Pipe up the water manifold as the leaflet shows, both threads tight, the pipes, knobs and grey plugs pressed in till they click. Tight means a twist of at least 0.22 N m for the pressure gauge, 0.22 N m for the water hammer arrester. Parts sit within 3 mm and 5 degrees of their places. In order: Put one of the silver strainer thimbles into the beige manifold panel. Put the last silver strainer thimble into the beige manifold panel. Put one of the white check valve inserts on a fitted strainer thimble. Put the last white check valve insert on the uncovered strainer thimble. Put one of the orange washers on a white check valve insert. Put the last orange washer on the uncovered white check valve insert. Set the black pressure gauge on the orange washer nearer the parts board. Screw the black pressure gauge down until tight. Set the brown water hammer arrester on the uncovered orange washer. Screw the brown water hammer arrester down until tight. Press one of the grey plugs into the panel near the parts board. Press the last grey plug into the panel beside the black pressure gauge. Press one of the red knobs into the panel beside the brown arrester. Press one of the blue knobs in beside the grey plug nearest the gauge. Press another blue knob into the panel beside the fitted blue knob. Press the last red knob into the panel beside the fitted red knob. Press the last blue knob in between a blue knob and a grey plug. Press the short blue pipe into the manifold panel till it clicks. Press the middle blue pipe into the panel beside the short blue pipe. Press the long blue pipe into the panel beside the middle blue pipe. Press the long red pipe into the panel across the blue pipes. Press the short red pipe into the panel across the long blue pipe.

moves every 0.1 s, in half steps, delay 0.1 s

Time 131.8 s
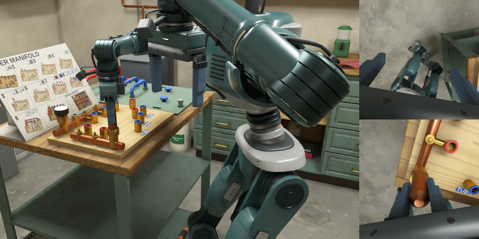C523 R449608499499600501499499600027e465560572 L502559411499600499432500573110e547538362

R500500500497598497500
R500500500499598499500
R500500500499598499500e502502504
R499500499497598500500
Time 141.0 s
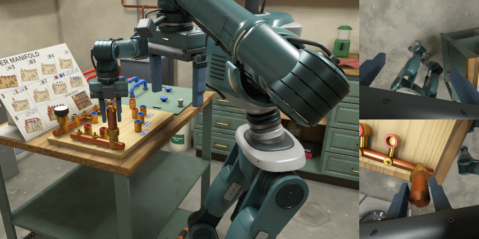C523 R449608500500600501599500512035e465564571 L502559411499600499432500573110e547538362

R500500500500414500500
R499500501500396500500
R500500500500390500500
R500500500500390500500e499488501
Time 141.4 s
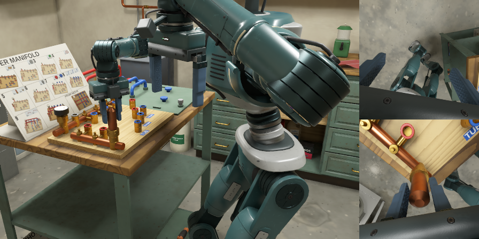C523 R449608499500600501579500561035e465563571 L502559411499600499432500573110e547538362

R500500500500390500500
R500500500500392500500
R500500500501390499500
R500500500501392499500
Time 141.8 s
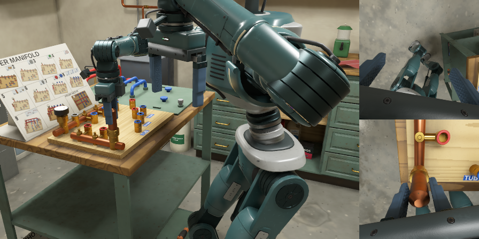C523 R449608499500600501509499600035e465561572 L502559411499600499432500573110e547538362

R500500500500394500500e499488501
R500500500500392500500
R500500500500390500500
R500500500500390500500
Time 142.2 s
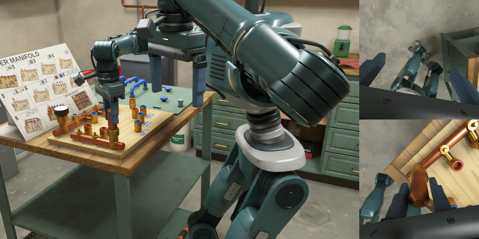C523 R449608499500600501434499575035e465559571 L502559411499600499432500573110e547538362

R500500500500390500500
R500500500500392500500e499488499
R500500500501394499500
R500500500501390499500
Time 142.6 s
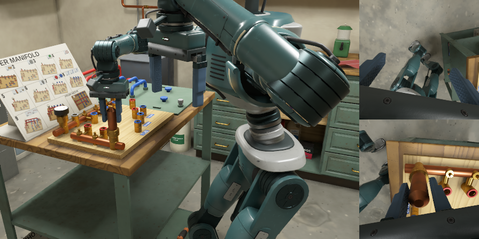C523 R449608499499600501400499502035e465558572 L502559411499600499432500573110e547538362

R500500500499392499500
R500500500499390499500
R500500500500392500500
R500500500500390500500e500490503
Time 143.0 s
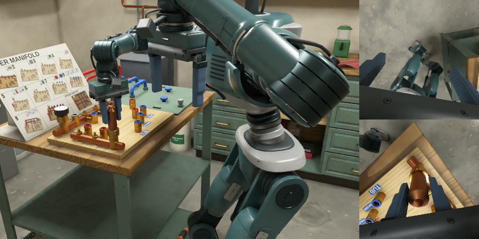C523 R449608499500600501430501429035e465558572 L502559411499600499432500573110e547538362

R500500500500390500500
R500500500500392500500
R500500500500392500500
R500500500500392500500
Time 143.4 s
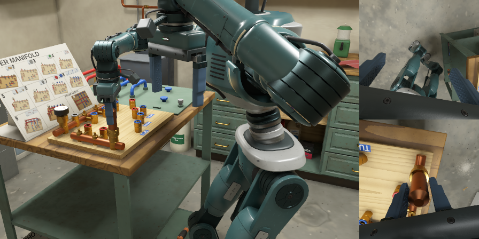C523 R449608499499600501505501400035e464557572 L502559411499600499432500574110e547538362

R500500500499390499500e500494503
R500500500499392499500
R500500500500398500500
R500500500500438500500
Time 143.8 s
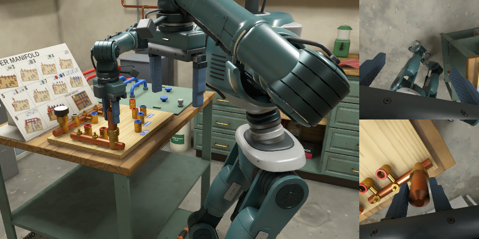C523 R449608499500600501577501436035e464556572 L502559411499600500432500573110e547538362

R500500500500478500500
hold
R500500500500500500489
hold
